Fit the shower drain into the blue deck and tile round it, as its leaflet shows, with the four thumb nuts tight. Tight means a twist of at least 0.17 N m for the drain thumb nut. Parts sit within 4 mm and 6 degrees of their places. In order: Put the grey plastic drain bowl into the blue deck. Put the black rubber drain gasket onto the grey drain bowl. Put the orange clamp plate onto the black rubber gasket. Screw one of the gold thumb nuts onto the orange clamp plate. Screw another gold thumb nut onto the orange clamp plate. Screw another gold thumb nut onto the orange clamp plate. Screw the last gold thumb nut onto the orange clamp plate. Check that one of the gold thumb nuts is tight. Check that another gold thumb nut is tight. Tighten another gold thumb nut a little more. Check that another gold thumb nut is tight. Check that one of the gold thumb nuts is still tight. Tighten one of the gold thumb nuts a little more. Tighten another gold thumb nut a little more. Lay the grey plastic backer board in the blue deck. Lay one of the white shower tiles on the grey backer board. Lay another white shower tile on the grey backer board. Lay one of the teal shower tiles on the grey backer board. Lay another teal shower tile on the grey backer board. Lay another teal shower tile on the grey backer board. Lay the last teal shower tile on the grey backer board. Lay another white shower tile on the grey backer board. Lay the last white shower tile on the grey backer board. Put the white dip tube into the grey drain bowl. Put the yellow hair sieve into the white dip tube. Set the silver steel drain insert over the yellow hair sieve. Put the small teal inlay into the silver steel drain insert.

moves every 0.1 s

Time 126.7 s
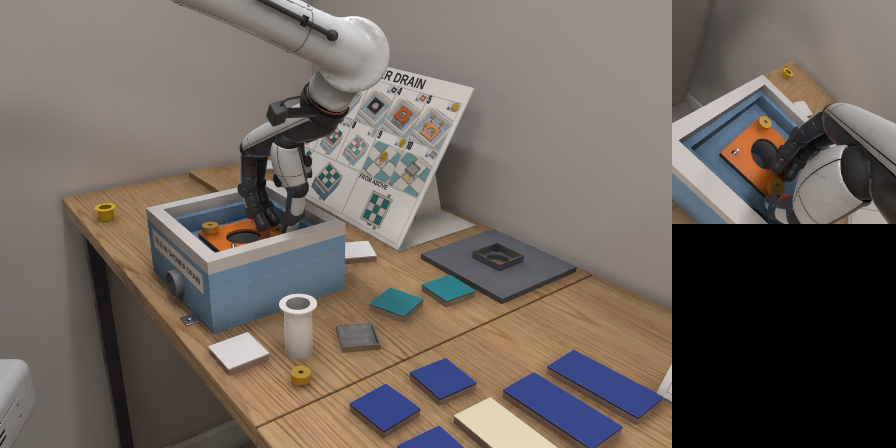C524 R479597467501600501422500563026t521543677i534590678m509591678r486557594l470556584e421498404

R500505499498481502500
Rt500505500i500495500m500494500
R499500499t500501500i500495500m500499500
Rt501503499i500499500r500500499
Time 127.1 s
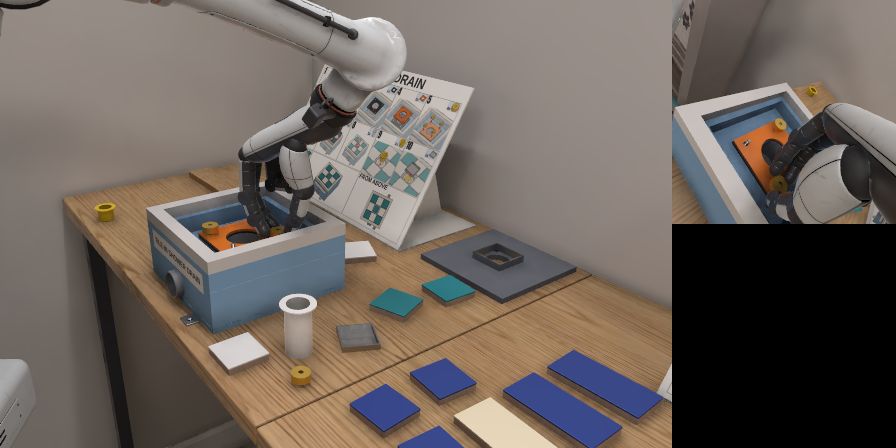C524 R479598467500600500413500549018t521547677i534585678m509586678r486557594l470556584e425502407

Rt501507498i499498499m500498498r500501496l500500497
Rt501508497m500497498r500500496l501500496
Rt501508498i499496499m500495499r500500496
R498499500500503500500r500500496l501501496
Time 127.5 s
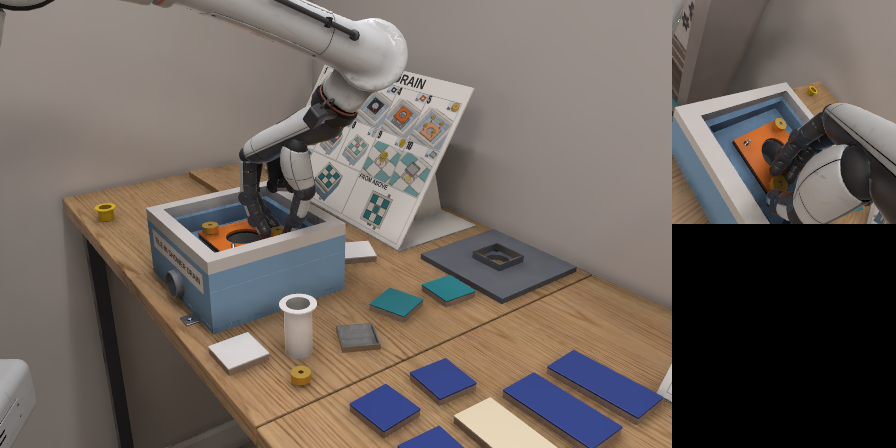C524 R479598467499600500413500549016t521548676i533585678m509586677r486557590l470556581e425502408

R498499500500522500500r500500496
R498500499500542500500i500497499r500501496l500501497
R498499499500552499500t501509498r500501496l500501497
R498499499501554499500t501511497i499496498m500496498r500501496l500501497
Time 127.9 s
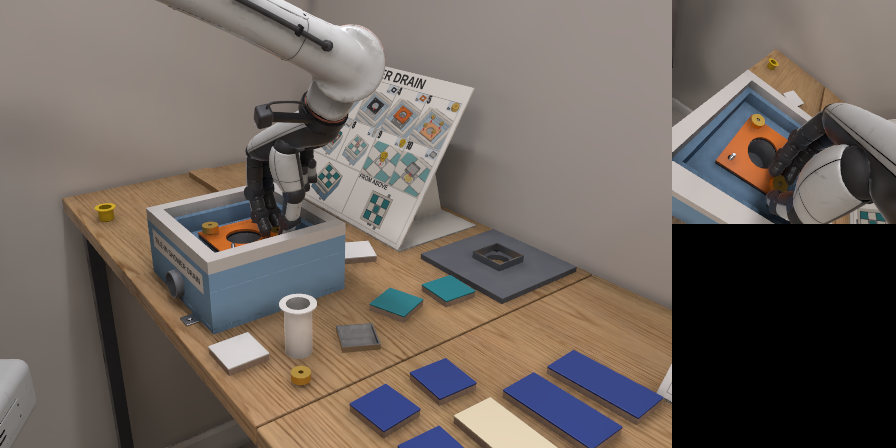C524 R479598467498600498449501586015t521548676i534584678m509585678r486558585l470557577e416495400

R498500499501550498500t501512497r500501496l500501497
R498499499501546498500r499501497l500501497
R498499499501541498500t501511497m499495498r499501497
R498499499501533498500
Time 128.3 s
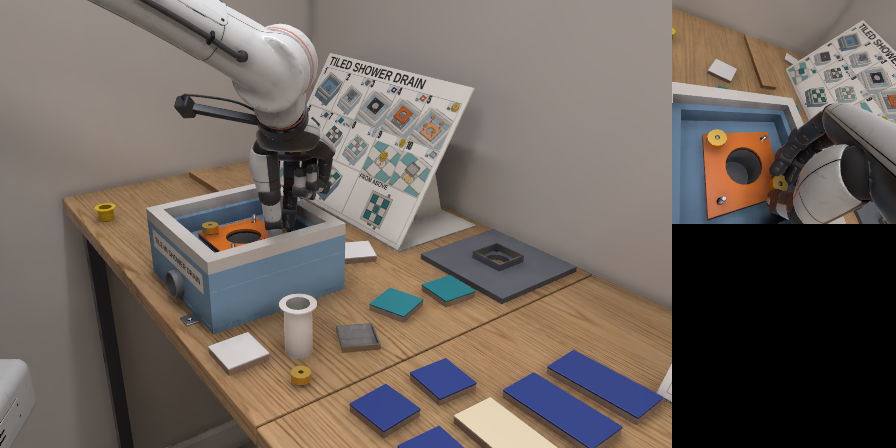C524 R479599467497600499509501600015t521549676i533584677m509585678r486559581l469558574e398488392

R498499500500526497500r500502499l500501499
R499499500500523498500
R499500500500523499500
R500500500499522499500
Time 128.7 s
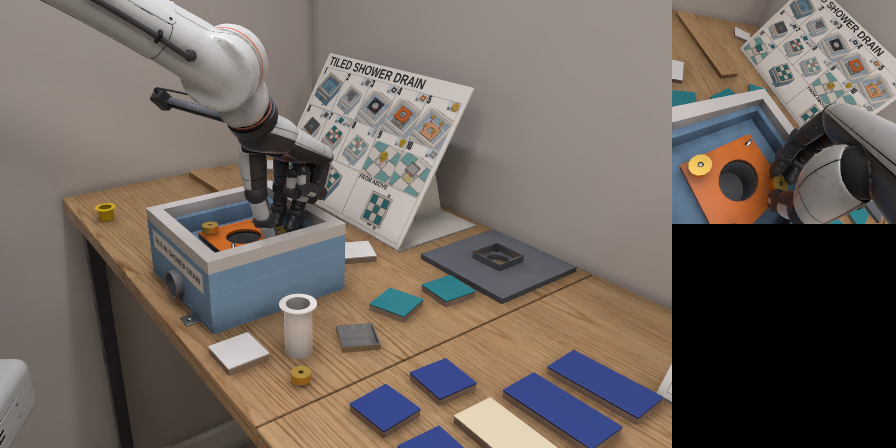C524 R478598467499600501550500587015t520549676i533584677m509586678r486560580l469560572e389486388

R500501500499519500500
R501501500499517501500
R501501500499517502500
R500501500499516502500
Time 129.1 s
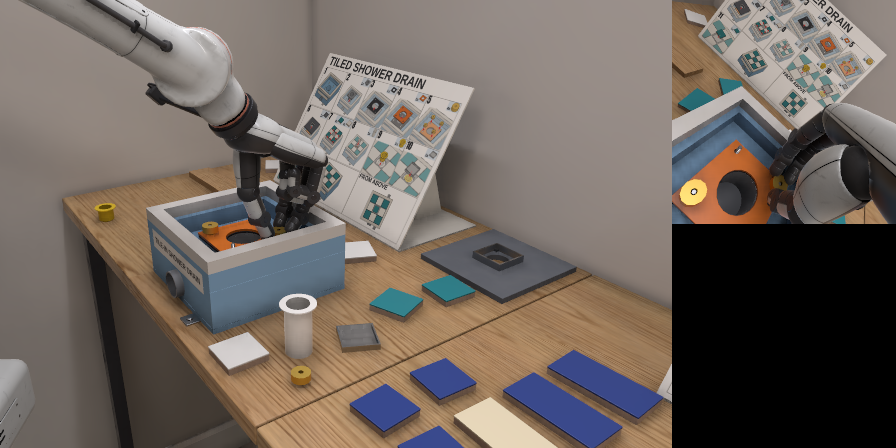C524 R478598467500600501569499573014t521549676i534584678m509585678r486560580l469560572e384485386

R500501500498516502500
R500500500498516502500
R500500500498516501500
R500500500499517501500
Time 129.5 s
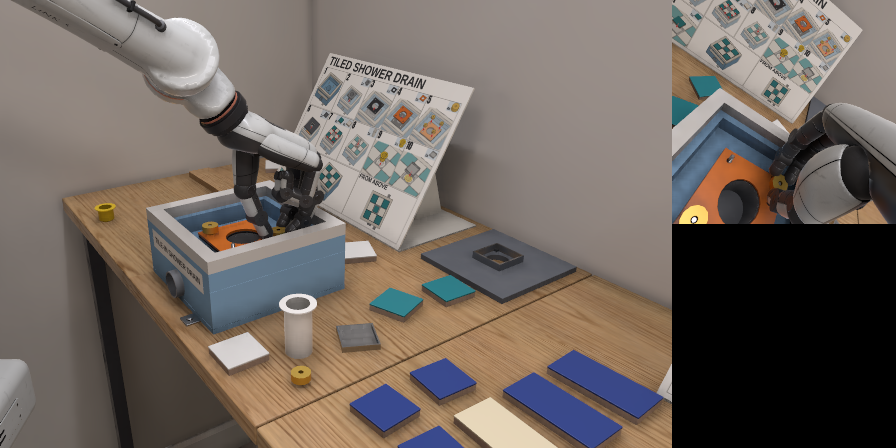C524 R478598467500600500585500552014t521549676i534584678m508585678r486560580l469560572e383485386

R500500500499518501500t501509498m500493497r499501499
R500500500499518500500
R500500500499518500500
R500500500499519500500
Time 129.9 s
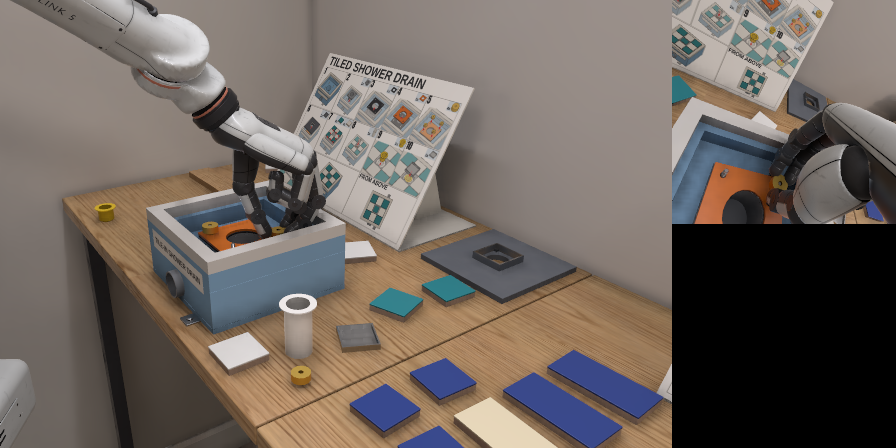C524 R478599467499600500596501527014t522549677i534584677m508585678r485561579l469560572e384485387

R500500500499521500500
R499500500499531500500
R500500500499542500500
R500500500499548500500
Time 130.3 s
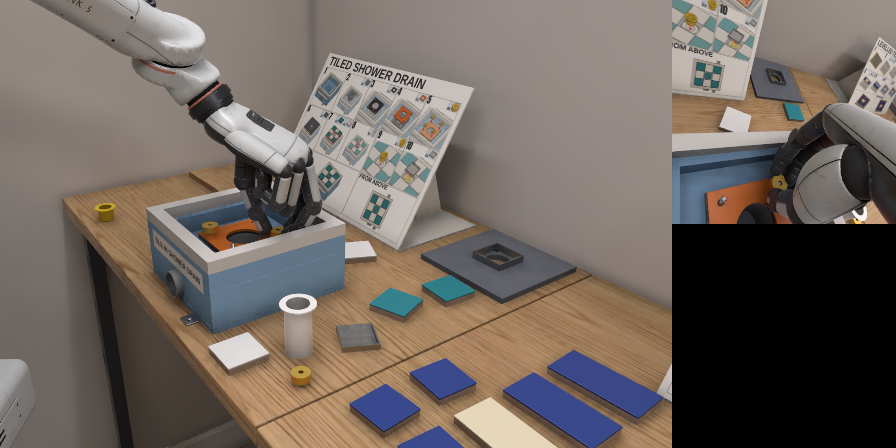C524 R478598468499600501599501490014t522549677i534584678m508585678r485561579l469560572e389487395

R500500500499550501500
R500500499499550501500
R500501498499553502500
R501502498500555502500
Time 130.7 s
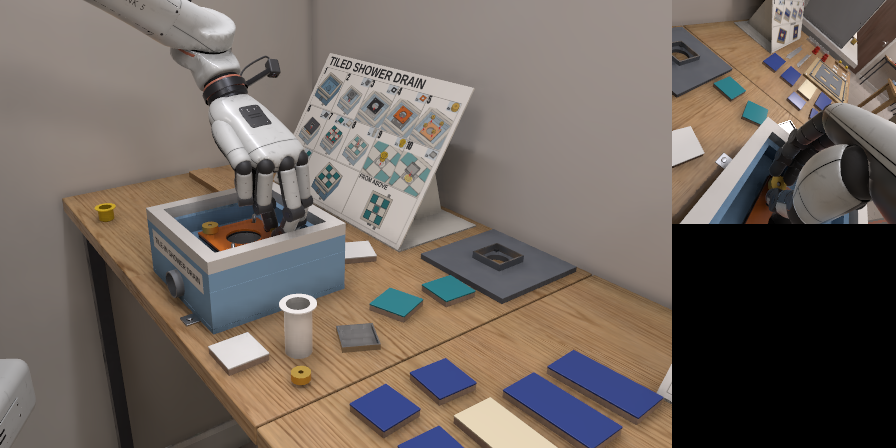C524 R479598468501600500558499418014t522548677i534584677m508584678r485561579l469560572e400494413

R501501498500555502500
R500501498500555502500
R500501498501556502500t499511497i500497500m500496498
R500501498501555502500
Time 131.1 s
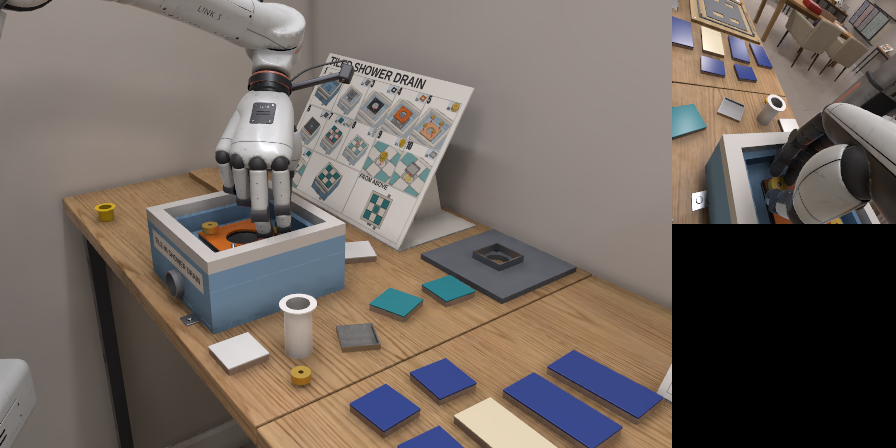C524 R479598468501600499478499402014t522548677i534583677m508583677r485561579l469560572e416506426

R500501498501556502500
R499501498501554501500
R499501498502552501500
R499500498502544501500t500508497i499498499m500497498
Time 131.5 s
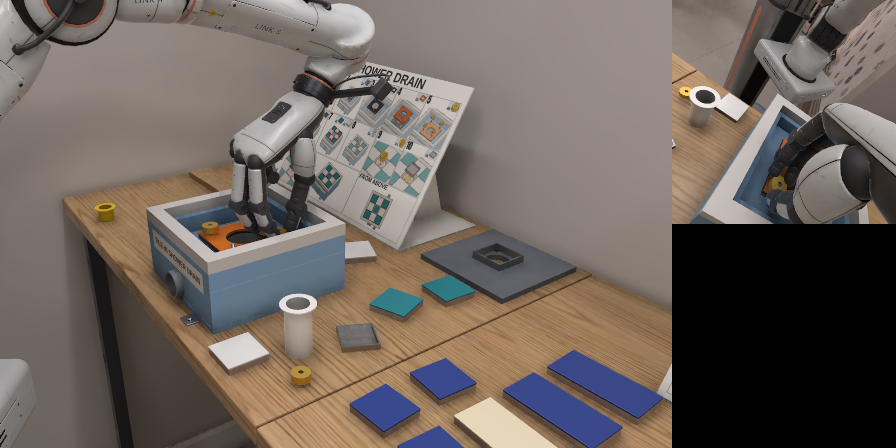C524 R479598468501600498413499450014t521548677i534583678m508584677r485561579l469560572e428513424

R499498498502525501500t500502500i500499500m500499500
R499496499502508501500t501500500i500501500m500501500
Rt501499500i500502500m500501500
R500498499502500500500t501499500i500503500m500502500
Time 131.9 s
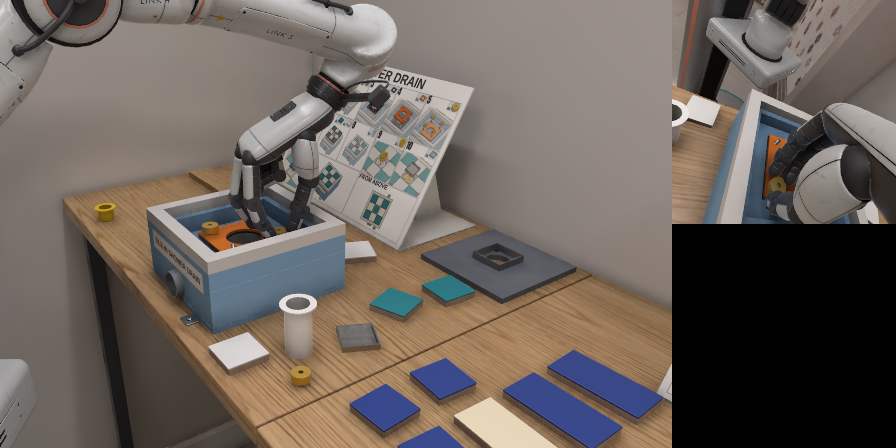C524 R479598467499600498404499471017t521546677i534584678m508585677r485561579l469560572e430512421

Rt500498500i500503500m500503500
Rt501496500i500505500m500505500r500499502l500499502
Rm500505500r500498506l501497504
Rt501498499i500503500m500502500r500498505l501497508
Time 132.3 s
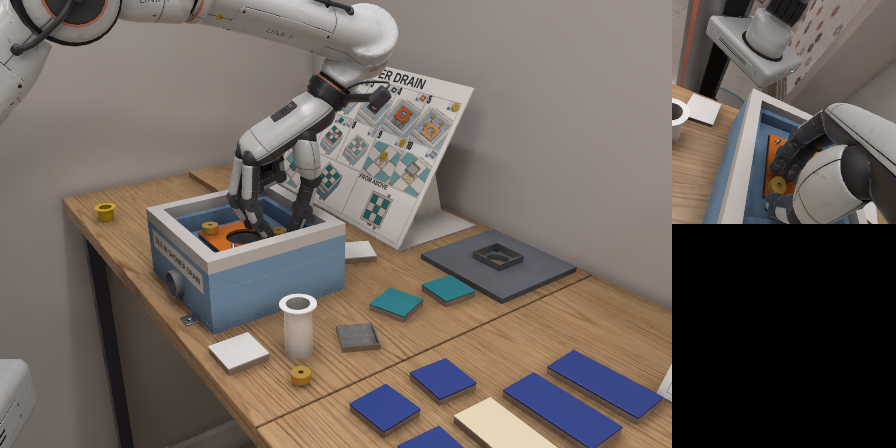C524 R479598467499600499404499471026t521543677i534589678m508590677r485560582l468558574e430512421

R499498500500495500500r500498509l501499504
R498496499500479500500r500500506l501500502
R497495499500464500500r500501505l501500502
R497496500500454500500r500500503
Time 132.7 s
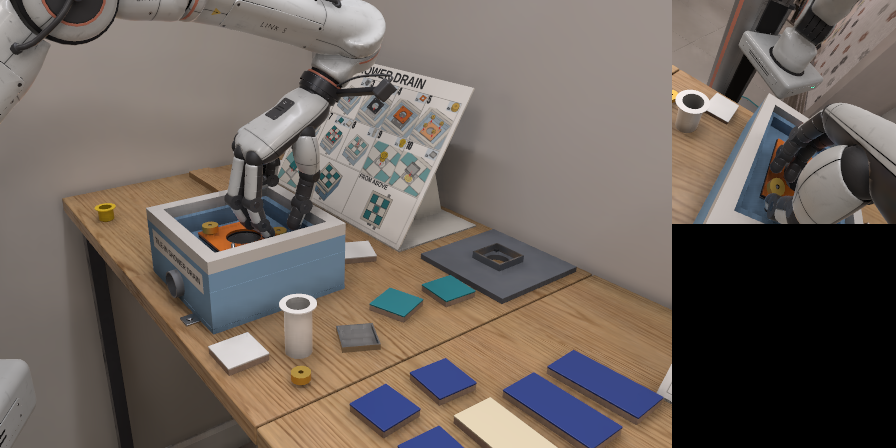C524 R479597467499600500417499444027t522542676i534590678m508590677r486558590l469557579e427512424

R498499500500448500500r500500503l500500502
R499501500499444500500r500499502l500500502
R499501499499443499500r500499502l500500502
R499500500499444499500l501500502
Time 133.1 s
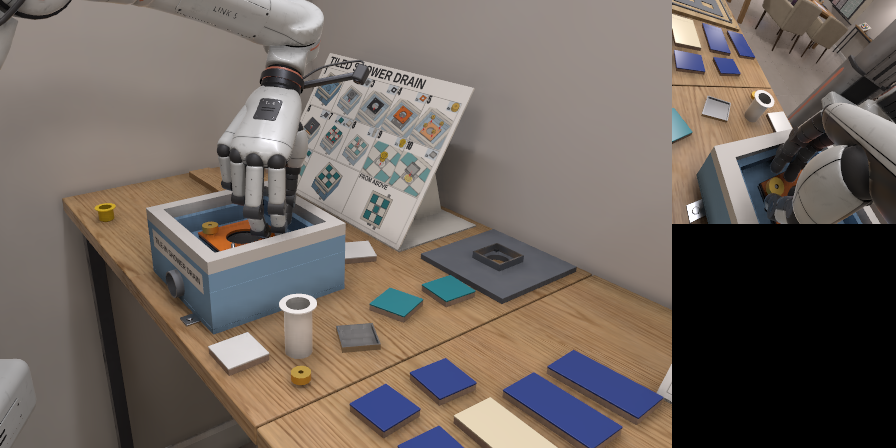C524 R479597467498600501483500401027t522542676i534590678m508590677r486558593l469557582e415505424

R499499500499444499500t500501500
R498498500500444499500l501499501
R498498499500446499500l500499501
R499498499500447498500m501503501
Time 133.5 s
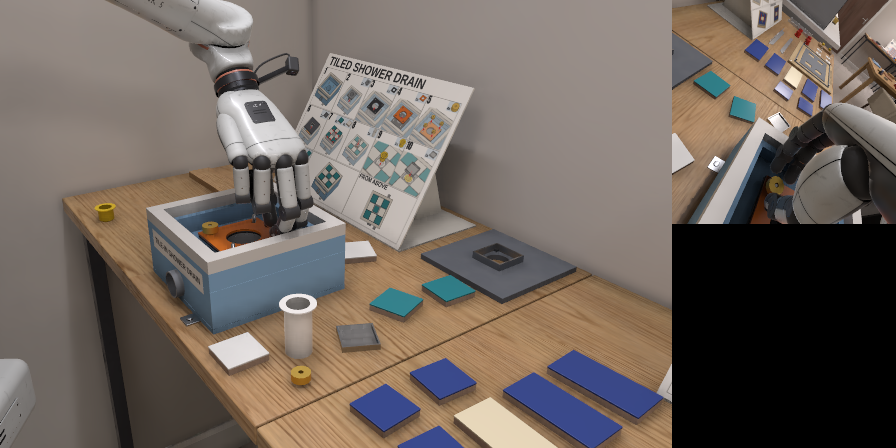C524 R479597468498600499562501421024t522543676i534590678m508586676r486557594l470556584e400493412

R500500499501449499500m501506502l501500501
R499500498502449500500m501507503l501500501
R499500498502451500500m501508503
R499499498502453499500
